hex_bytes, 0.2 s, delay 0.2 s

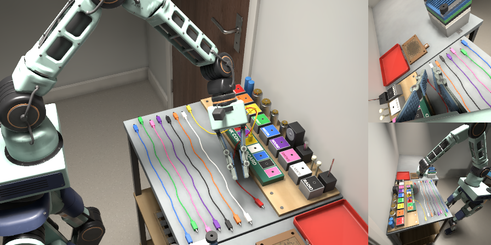R 146 881 782, 22 78 -59, -97 21 -8, 17. Base. Camera 1009, 0 67 74, 100 0 0

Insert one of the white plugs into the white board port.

7578178E583790667AE0E800800800
